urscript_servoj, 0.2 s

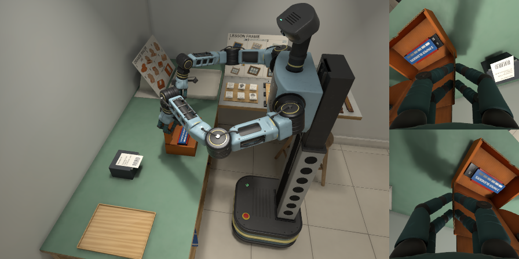R joints 73 27 -65 79 68 -92 -74, 587 -120 189, 18 10 -98, -50 87 0, 0, tips 19 -8 130, 19 5 130, -19 6 131, -19 -7 131. L joints 76 30 -71 80 72 -88 -74, 587 128 189, 18 -10 -98, 51 86 0, 0, tips 19 7 130, 19 -6 130, -19 -6 131, -19 7 131. Torso joints 703. Base. Camera 271 984 1027, 15 -71 -68, -98 -18 -3
servoj([1.2699, 0.4725, -1.1323, 1.3740, 1.1799, -1.5984, -1.2982]) # right
rq_move(255) # right
set_thumb([0.019, -0.008, 0.130]) # right
set_index([0.019, 0.005, 0.130]) # right
set_middle([-0.019, 0.006, 0.131]) # right
set_ring([-0.019, -0.007, 0.131]) # right
servoj([1.3340, 0.5209, -1.2340, 1.3880, 1.2636, -1.5396, -1.2977]) # left
rq_move(255) # left
set_thumb([0.019, 0.007, 0.130]) # left
set_index([0.019, -0.006, 0.130]) # left
set_middle([-0.019, -0.006, 0.131]) # left
set_ring([-0.019, 0.007, 0.131]) # left
set_torso([0.703])
set_base([0.000, 0.000, 0.0000])

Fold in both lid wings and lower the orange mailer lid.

servoj([1.2611, 0.4244, -1.1305, 1.3951, 1.0942, -1.6482, -0.8738]) # right
set_thumb([0.019, 0.012, 0.118]) # right
set_index([0.019, -0.025, 0.109]) # right
set_middle([-0.019, -0.025, 0.109]) # right
set_ring([-0.019, 0.025, 0.109]) # right
servoj([1.3290, 0.4712, -1.2358, 1.4111, 1.1780, -1.5888, -0.8445]) # left
set_thumb([0.019, -0.013, 0.119]) # left
set_index([0.019, 0.025, 0.108]) # left
set_middle([-0.019, 0.026, 0.108]) # left
set_ring([-0.019, -0.025, 0.108]) # left
set_base([0.000, 0.000, -0.0001])
